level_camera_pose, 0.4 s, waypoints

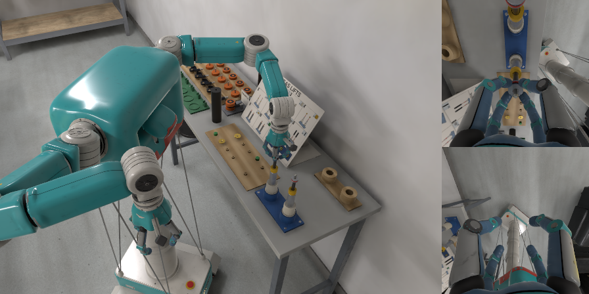R -149 683 450, 0 100 0, -92 0 39, 62, tips 0 -38 123, 38 0 123, 0 38 123, -38 0 123. L 193 886 922, 1 100 0, -33 0 -95, 20, tips 0 17 123, 17 0 123, 0 -17 123, -18 0 123. Base. Camera 1120, -1 67 74, 100 1 0
R463671363500600500408500539062t500500500i500500500m500500500r500500500 L548721481501600500467500405020t500500500i500500500m500500500r500500500 B500500500

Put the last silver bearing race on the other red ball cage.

Rm500501500 L548721481501600500467500405022t500502500i502500500m500499500r498500500
